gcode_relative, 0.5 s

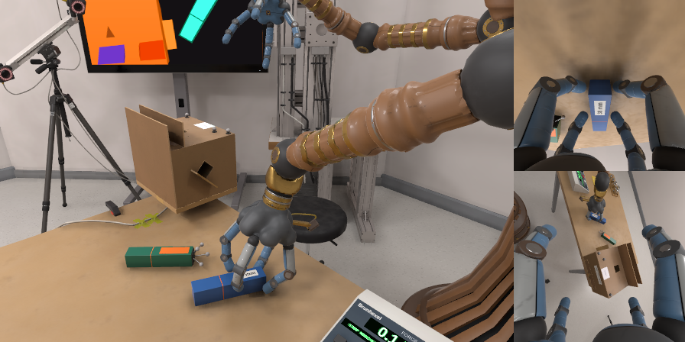R 772 -236 480, 15 69 -70, 98 -17 5, 195, tips 0 -110 179, 109 0 179, 0 109 179, -109 0 179. L 765 292 34, 31 13 -94, -89 39 -24, 75, tips 0 48 178, 46 0 178, 0 -47 178, -47 0 178. Camera 685 965 590, 8 -91 -41, -100 -8 -1

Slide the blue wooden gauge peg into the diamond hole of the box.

T2 G91 G1 X0.8 Y0.3 Z-2.4 A0.0 B0.0 C0.0 S61.9
T2 M100 (thumb) 0.0 -6.2 0.8
T2 M100 (index) -7.2 0.0 0.6
T2 M100 (middle) 0.0 6.7 0.6
T2 M100 (ring) 6.7 0.0 0.6
